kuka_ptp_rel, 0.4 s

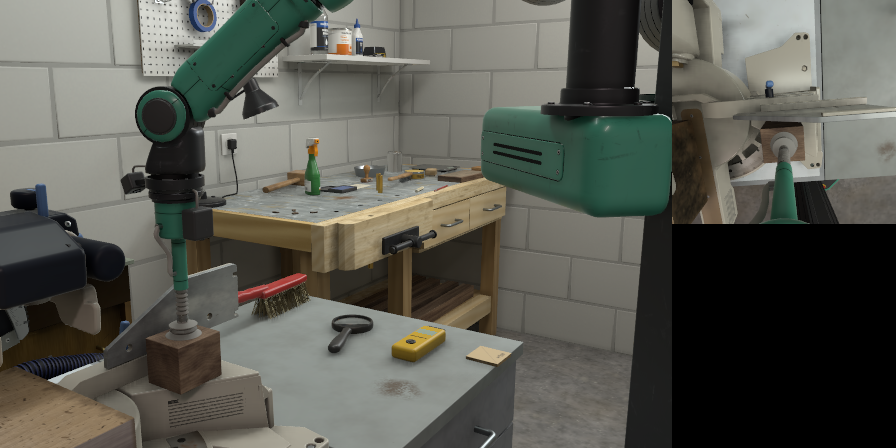R joints -71 71 1 59 0 49 26, 244 539 970, 0 0 -100, 71 -71 0, 0. Torso joints 912. Camera -569 476 1272, 97 -16 -20, -16 -99 -1

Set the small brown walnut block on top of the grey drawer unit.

PTP_REL {A1 0.52, A2 -6.38, A3 1.06, A4 5.68, A5 0.00, A6 -0.38, A7 -0.52}
